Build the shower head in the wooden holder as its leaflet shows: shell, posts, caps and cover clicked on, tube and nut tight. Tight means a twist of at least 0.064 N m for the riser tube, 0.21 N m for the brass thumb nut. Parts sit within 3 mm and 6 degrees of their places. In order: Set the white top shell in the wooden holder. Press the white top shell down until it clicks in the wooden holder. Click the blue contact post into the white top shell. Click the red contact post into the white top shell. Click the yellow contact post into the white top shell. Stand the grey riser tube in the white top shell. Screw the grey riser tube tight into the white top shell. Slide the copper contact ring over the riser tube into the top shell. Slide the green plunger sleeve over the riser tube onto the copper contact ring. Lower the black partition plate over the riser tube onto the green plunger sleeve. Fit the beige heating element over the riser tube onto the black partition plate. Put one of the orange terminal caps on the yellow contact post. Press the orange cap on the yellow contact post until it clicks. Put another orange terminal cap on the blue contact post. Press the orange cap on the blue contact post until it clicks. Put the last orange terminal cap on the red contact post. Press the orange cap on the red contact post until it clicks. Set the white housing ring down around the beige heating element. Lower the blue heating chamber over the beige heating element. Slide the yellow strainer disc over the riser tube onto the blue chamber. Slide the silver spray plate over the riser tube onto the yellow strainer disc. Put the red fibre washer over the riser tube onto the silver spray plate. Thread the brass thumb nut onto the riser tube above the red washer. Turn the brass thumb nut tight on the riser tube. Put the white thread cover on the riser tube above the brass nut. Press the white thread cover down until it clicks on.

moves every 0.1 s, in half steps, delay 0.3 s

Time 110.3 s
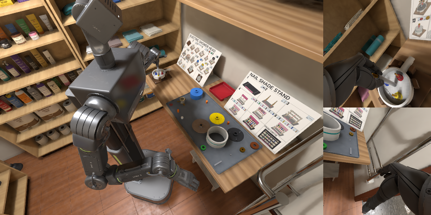C549 R504696310500600500596500473081t513490603i518589604m503590605r489590602l476588586e409671311 L467699550500600500519500402010t513472605i520451606m505449605r492466555l482467550e428661464

L498498498500628498500t502481492i499507497m499510495l501500498
L496498499500632498500t502479492i499509497m500511495r500500498e442420545
L498498500500632498500t502477490i499510496m500512494r500500498l500500498e477438553
L500498500500634498500t502478490i498510496r500500498l500500498
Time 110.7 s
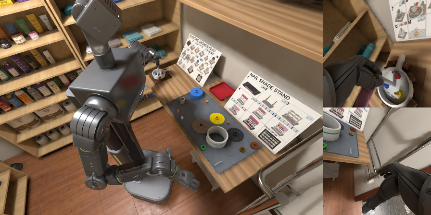C549 R504696310500600500596500473081t513490603i518589604m503590605r489590602l476588586e409671311 L467699550499600499472499404006t513469604i519451605m504451605r492466553l483467548e416652467

L500498500501636496500t501478490m500513494r500500498
L502498500501636496500r500500498l500500498
L502498500501630496500t500484493i498507497m501510495
L504496499501594496500t500494498i499502499m500503498r500500501l501500500
